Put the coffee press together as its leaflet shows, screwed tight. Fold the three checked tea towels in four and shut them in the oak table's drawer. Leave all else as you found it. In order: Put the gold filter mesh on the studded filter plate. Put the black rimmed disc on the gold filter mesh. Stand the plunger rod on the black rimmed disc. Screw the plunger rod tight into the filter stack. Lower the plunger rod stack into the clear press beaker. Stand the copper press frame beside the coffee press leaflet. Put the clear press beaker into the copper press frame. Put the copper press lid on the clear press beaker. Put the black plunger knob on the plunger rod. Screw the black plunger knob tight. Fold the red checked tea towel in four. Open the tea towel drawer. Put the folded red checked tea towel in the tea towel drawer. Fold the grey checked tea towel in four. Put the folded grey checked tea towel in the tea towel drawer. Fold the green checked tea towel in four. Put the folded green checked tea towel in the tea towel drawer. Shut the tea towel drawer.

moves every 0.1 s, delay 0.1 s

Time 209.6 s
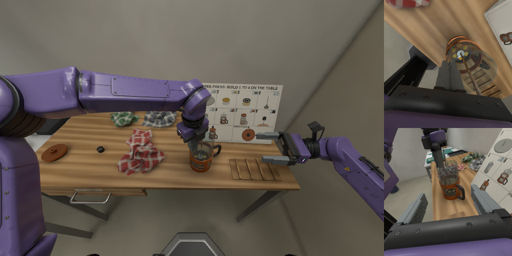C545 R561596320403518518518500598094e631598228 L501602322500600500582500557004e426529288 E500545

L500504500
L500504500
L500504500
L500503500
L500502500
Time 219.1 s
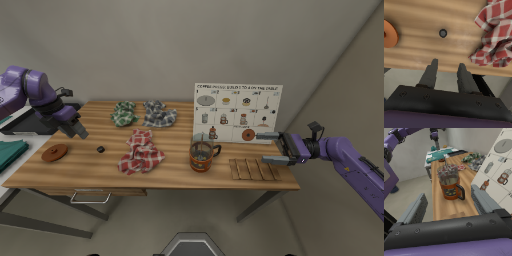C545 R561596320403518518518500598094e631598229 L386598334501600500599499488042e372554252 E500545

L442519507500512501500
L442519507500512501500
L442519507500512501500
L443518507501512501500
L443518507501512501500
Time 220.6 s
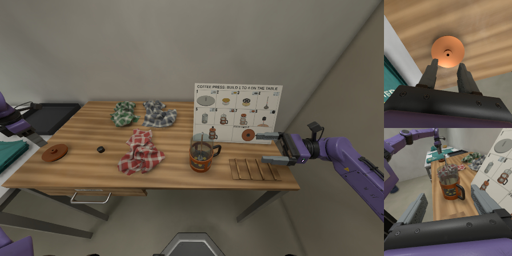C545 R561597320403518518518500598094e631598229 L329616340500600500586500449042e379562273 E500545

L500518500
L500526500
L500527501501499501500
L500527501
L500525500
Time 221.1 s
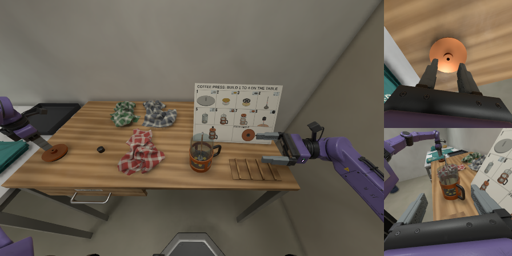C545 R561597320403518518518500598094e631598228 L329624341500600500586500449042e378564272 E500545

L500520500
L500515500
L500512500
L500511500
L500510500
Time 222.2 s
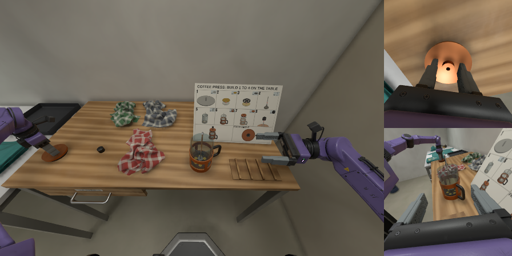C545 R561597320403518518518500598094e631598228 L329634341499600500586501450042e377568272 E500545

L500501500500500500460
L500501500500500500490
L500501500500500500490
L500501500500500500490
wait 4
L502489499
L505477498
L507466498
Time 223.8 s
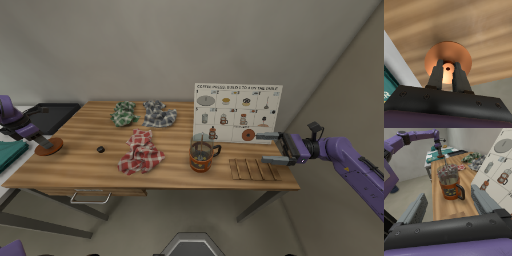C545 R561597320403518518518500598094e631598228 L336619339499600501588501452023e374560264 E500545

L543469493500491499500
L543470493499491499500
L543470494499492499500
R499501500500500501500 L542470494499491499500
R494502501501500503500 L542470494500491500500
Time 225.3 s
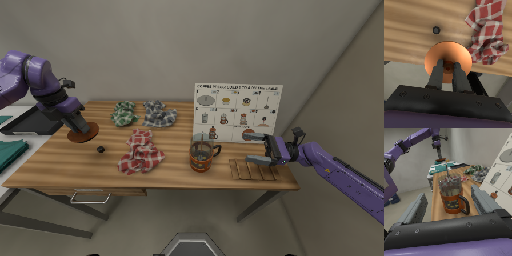C545 R548598322402500518518500598094e633590234 L400588333499600500600501497023e374549254 E500545

R483503503501501507500e501448530 L562489497500487499500
R483503503501501507500 L562489497500487499500
R482504503501501507500 L562490496500487499500
R481503504502500507500 L562489497500487499500
R482503503502500507500 L563489497500487499500
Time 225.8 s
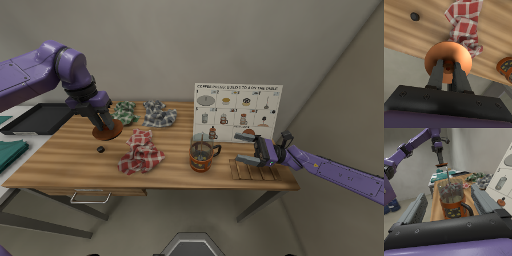C545 R541599323402490518518500598094e633572247 L423583331499600500599500514023e381541262 E500545

R487502502501500505500 L563489497500487499500
L563489497500487499500
L563489496500487499500
L562490496500488499500
L560494497500490499500
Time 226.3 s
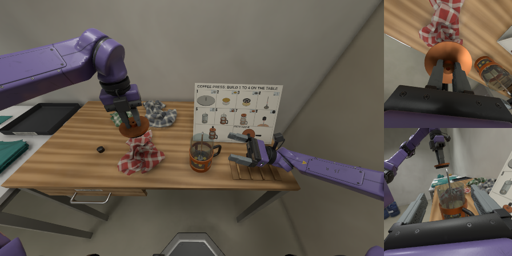C545 R535599324403482517518500598094e631568254 L452578330499600500594501535023e393534271 E500545

L558499499500492499500
L556502500500493499500
L555503500500494499500
L555503499500494499500
L555503499500495499500
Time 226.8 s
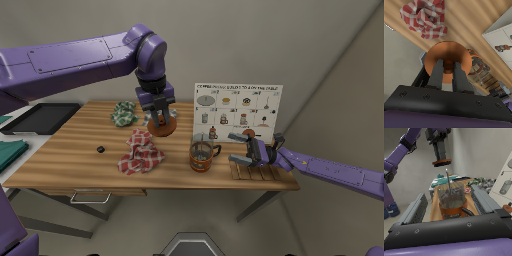C545 R535599324403482517518500598094e631568254 L477576329499600500588501547023e409529280 E500545

L555503499500495499500
L555503500500495499500
L555503499500494498500
L553504499500494499500
L537505499
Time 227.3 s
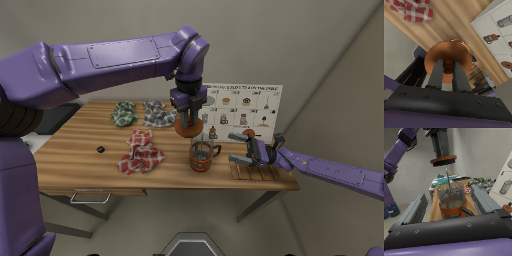C545 R535599324403483517518500598094e631568254 L500577329499600500584501554023e428528287 E500545

R500501500 L520507500500498499500
L506508501
L500508501
hold
hold
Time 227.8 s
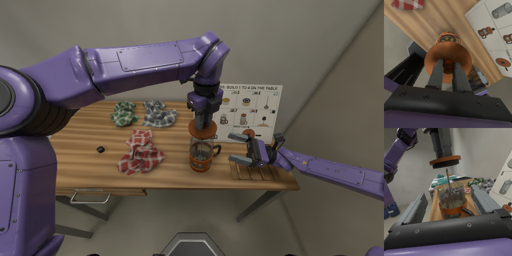C545 R535599324403483517518500598094e631568254 L510579329500600500582500557023e435530289 E500545

hold
hold
hold
L499502500
L499503499
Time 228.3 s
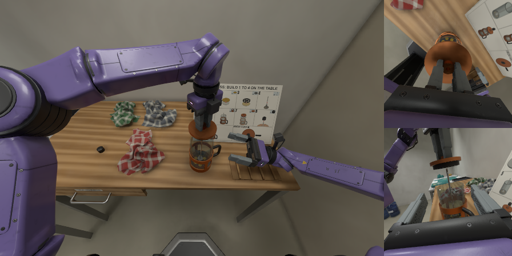C545 R535599324403483517518500598094e631568254 L509580329500600500582500557023e435530289 E500545

L499503499
hold
L499502500
hold
hold
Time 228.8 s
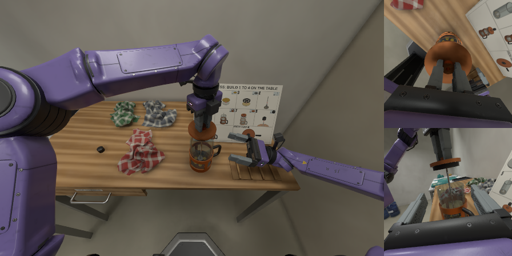C545 R535599324403483517518500598094e631568254 L509581328500600500582500557023e435530290 E500545

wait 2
L500502500
L500503500
hold
L500503500
L500503499
L500503499
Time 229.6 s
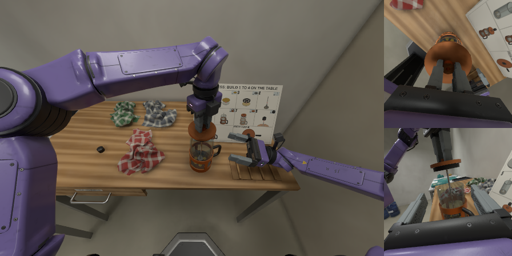C545 R535599324403483517518500598094e631568254 L509581329500600500582500557023e434531290 E500545

L500503499
L500503500
hold
L499502500
hold
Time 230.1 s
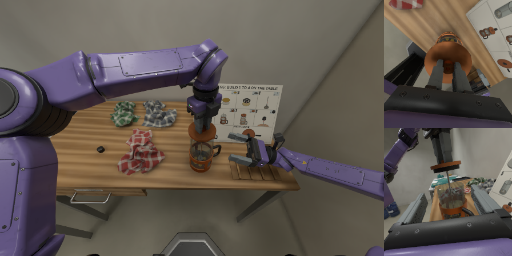C545 R535599324403483517518500598094e631568254 L509583328500600500582500557023e434531290 E500545

hold
hold
L501501500
hold
hold
L500501500
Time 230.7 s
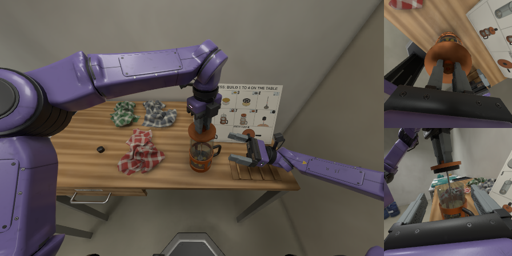C545 R535599324403483517518500598094e631568254 L509583328500600500582500557023e434531290 E500545

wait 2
L500502500
L500503500
hold
L500503500
L500503500
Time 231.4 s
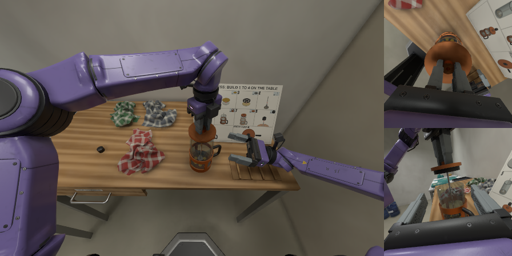C545 R535599324403483517518500598094e631568254 L509584329500600500582500557023e434531290 E500545

L500504500
hold
L500503500
L499503499
L499503499
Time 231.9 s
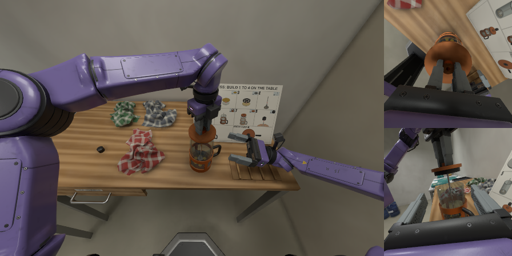C545 R535599324403482517518500598094e631568254 L509585329500600500582500557023e434532291 E500545

hold
L500502500
hold
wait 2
L500503500
L500505500
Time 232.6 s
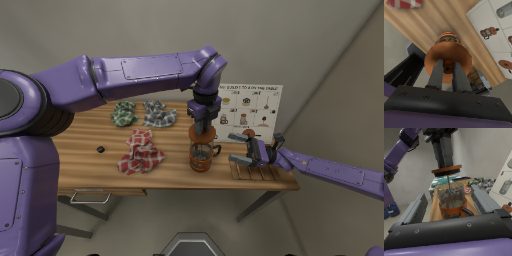C545 R535599324403482517518500598094e631568254 L509585329500600500582500557023e434532291 E500545

L500507500
L500508500
L500508500
L500511500
L500513500
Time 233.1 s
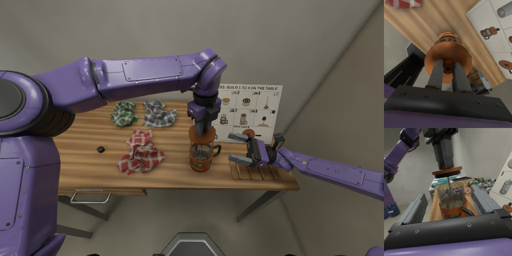C545 R535599324403482517518500598094e631568255 L510587329501600501582499557023e434533292 E500545

L500509501
L499507500
L499507499
L500508499
L500508500
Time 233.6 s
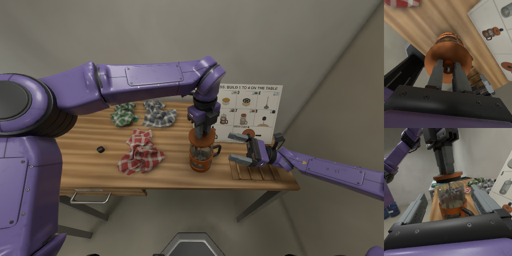C545 R535599324403482517518500598094e631568254 L509591329500600500582500557023e433534293 E500545

L500508500
L500507500
hold
hold
hold
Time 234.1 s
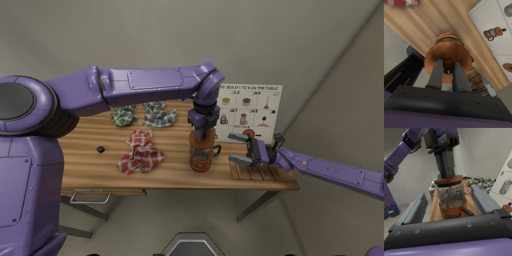C545 R535599324403482517518500598094e631568254 L510594329500600500582500557023e433535293 E500545

L500502500
L500503500
L500503500
L500503500
hold
L500502500
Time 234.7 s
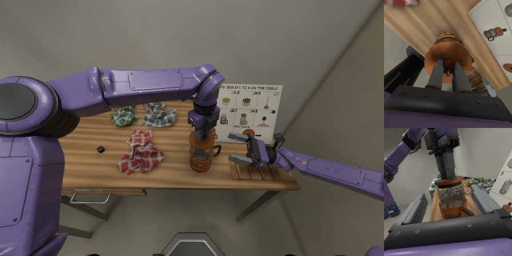C545 R535599324403483517518500598094e631568254 L510594329500600500582500557023e433536294 E500545

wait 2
L500502500
L500503500
L500504500
L500504500
L500504500
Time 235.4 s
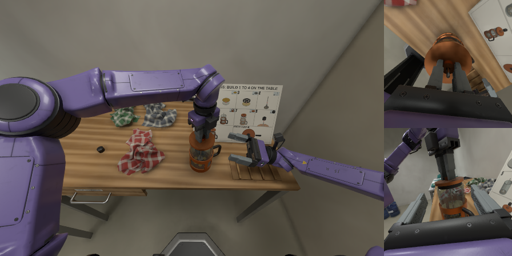C545 R535599324403483517518500598094e631568254 L510595329500600500582500557023e433536294 E500545

L500504500
L500504499
L500504499
L500504500
L500504500
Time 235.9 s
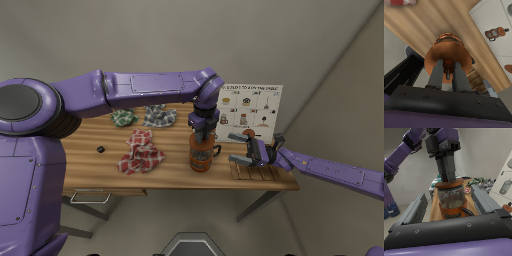C545 R535599324403483517518500598094e631568254 L510597329500600500582500557023e433537294 E500545

hold
L500504500
hold
L499504500
hold
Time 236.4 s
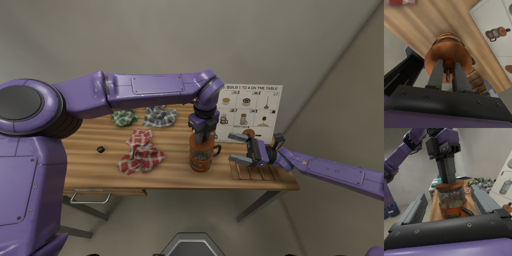C545 R535599324403482517518500598094e631568254 L510598329500600500582500557023e433537295 E500545

hold
hold
L500503500500500500519
L500502500
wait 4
L500490500
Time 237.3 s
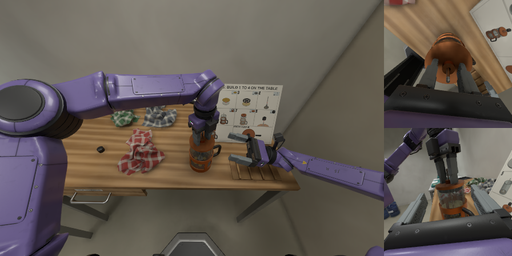C545 R535599324403483517518500598094e631568254 L510598329500600500582500557042e433537295 E500545

L500480500
L500471500
L500470499
L500469500
L500471500
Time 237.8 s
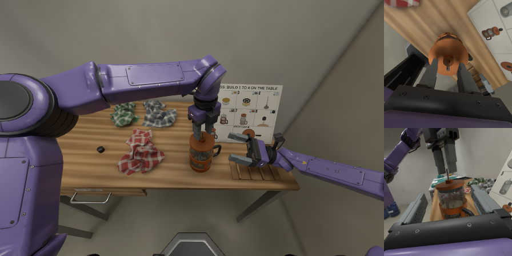C545 R535599324403482517518500598094e631568254 L510589329500600500582500557042e434534293 E500545

L500480500
hold
hold
hold
L482502503500500500505
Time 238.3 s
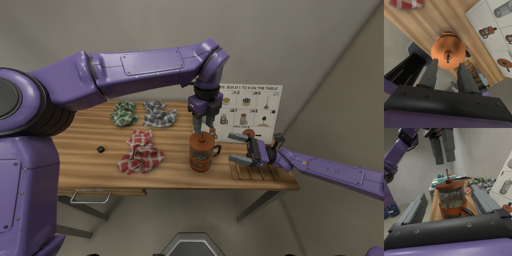C545 R535599324403482517518500598094e631568254 L510582329500600500582500557042e435531290 E500545

L465502506
L450503508
L447503508
L447503507
L448504507
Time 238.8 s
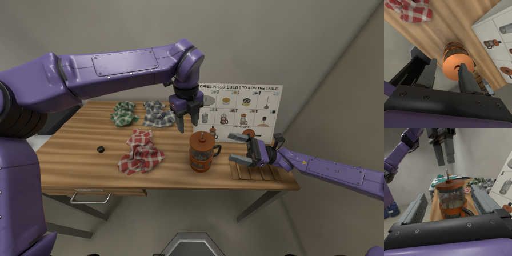C545 R536599324403483517518500598094e631568254 L494583331501600500582499557047e424531289 E500545

L446509508
L443514508
L441519507
L440520507
L441520507
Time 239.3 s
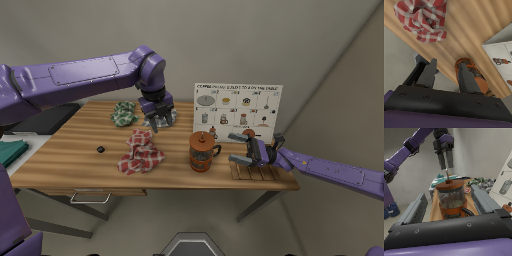C545 R535599324403483517518500598094e631568254 L470587335501600500582499557047e406535283 E500545

L441519507
L441519507
L440520507
L440520508
L440520508
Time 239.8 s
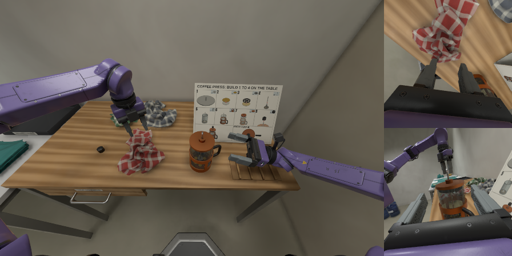C545 R535599324403483517518500598094e631568254 L444596338501600500582499557047e390541275 E500545

L440519508
L440519507
L440520507
L441520507
L440520508
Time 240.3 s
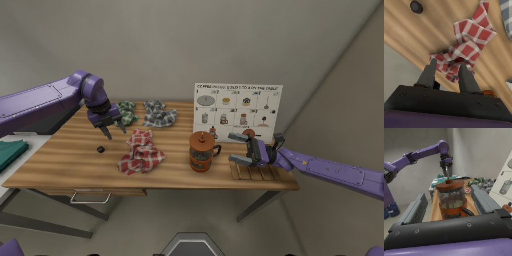C545 R535599324403483517518500598094e631568254 L418604341501600500582500557047e380548267 E500545

L442520508
L449524507
L458528505
L465531504
L468532504
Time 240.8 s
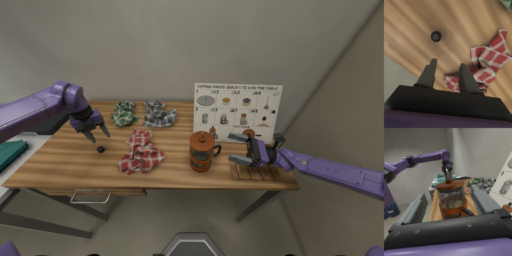C545 R535599324403483517518500598094e631568254 L396614344501600500582500557047e375555263 E500545

L468532505
L470530504
L478521503
L489511501
hold
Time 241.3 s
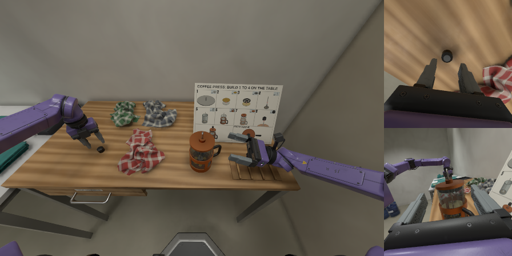C545 R535599324403483517518500598094e631568254 L384626346500600500582500557047e374560263 E500545

hold
hold
hold
hold
L500509500500502500500
L499517500500504500500
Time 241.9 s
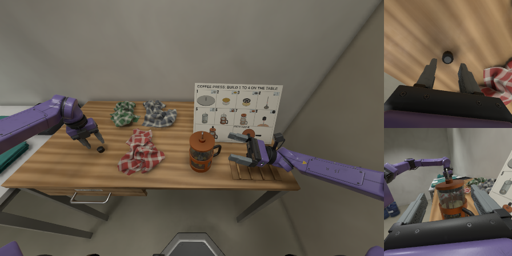C545 R535599324403483517518500598094e631568254 L384626346500600500582500557047e374560263 E500545

L498524500500506500500
L497525501501506500500
L498520501
L499514500
L500509500
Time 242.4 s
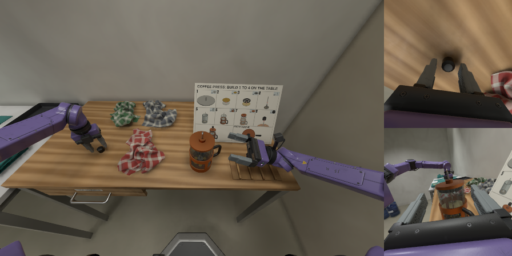C545 R535599324403483517518500598094e631568254 L383635346500600500586500551047e374562264 E500545

L500508500
L500508500
L500508500
hold
hold
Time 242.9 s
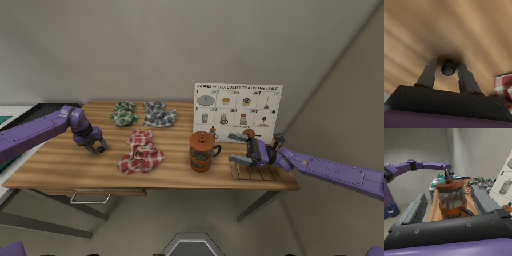C545 R535599324403483517518500598094e631568254 L383638346500600501586500551047e374563264 E500545

hold
L500501500500500500460
L500501500500500500460
L500501500500500500460
L500501500500500500490
